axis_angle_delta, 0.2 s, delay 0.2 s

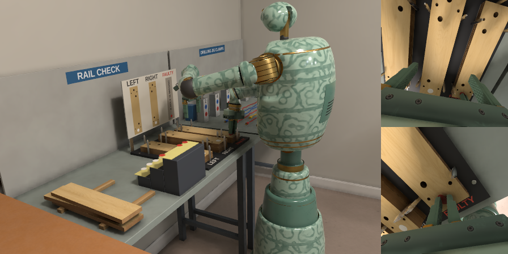R 337 -45 59, 7 15 -99, -44 -88 -17, 12. L 500 85 182, 0 0 -100, 1 -100 0, 110. Base. Camera -456 1500 623, 54 -79 -29, -83 -55 -6

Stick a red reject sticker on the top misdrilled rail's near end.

right position: -0.2 -0.3 -0.8; rotation: -0.91 0.42 0.00 11.1
left position: 0.0 0.0 0.0; rotation: -0.29 -0.94 0.19 0.1; gripper: 11.0
